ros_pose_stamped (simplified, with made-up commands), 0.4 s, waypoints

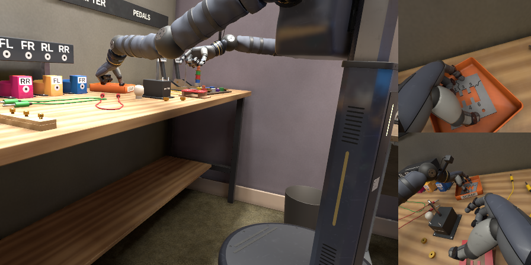R 561 40 893, -33 75 -57, 91 41 0, 53, tips 15 1 124, 15 93 125, 6 44 74, -10 40 66, -21 39 60. L 795 269 772, 21 -40 -89, -88 -47 0, 48, tips 16 -5 124, 15 -91 125, 6 -44 63, -10 -43 56, -22 -42 51. Base. Camera -369 846 882, 71 -67 -22, -67 -74 7
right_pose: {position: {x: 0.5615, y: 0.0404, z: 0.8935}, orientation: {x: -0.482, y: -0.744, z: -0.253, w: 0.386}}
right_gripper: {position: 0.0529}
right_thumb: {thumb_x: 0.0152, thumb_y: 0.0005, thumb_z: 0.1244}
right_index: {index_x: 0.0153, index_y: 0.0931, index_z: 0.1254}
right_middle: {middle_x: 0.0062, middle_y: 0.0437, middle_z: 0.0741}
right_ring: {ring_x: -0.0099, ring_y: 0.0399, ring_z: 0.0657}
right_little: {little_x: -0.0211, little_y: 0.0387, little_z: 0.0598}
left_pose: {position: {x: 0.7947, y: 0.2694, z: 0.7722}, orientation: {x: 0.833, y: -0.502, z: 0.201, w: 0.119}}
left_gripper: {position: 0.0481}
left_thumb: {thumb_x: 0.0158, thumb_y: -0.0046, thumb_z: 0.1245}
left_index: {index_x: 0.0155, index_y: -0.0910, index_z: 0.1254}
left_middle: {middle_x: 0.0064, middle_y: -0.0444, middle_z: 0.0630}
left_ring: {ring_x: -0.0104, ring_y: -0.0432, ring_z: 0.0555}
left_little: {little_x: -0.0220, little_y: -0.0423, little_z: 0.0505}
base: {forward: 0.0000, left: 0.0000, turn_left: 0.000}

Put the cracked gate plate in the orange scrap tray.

right_pose: {position: {x: 0.5537, y: 0.0325, z: 0.8628}, orientation: {x: -0.473, y: -0.800, z: -0.195, w: 0.314}}
right_thumb: {thumb_x: 0.0153, thumb_y: 0.0007, thumb_z: 0.1244}
right_index: {index_x: 0.0154, index_y: 0.0934, index_z: 0.1254}
right_middle: {middle_x: 0.0061, middle_y: 0.0433, middle_z: 0.0736}
right_ring: {ring_x: -0.0099, ring_y: 0.0398, ring_z: 0.0657}
right_little: {little_x: -0.0208, little_y: 0.0387, little_z: 0.0598}
left_pose: {position: {x: 0.7948, y: 0.2694, z: 0.7721}, orientation: {x: 0.833, y: -0.502, z: 0.200, w: 0.118}}
left_gripper: {position: 0.0478}
left_thumb: {thumb_x: 0.0148, thumb_y: 0.0004, thumb_z: 0.1250}
left_index: {index_x: 0.0144, index_y: -0.0940, index_z: 0.1260}
left_middle: {middle_x: 0.0064, middle_y: -0.0438, middle_z: 0.0701}
left_ring: {ring_x: -0.0104, ring_y: -0.0416, ring_z: 0.0617}
left_little: {little_x: -0.0210, little_y: -0.0397, little_z: 0.0557}
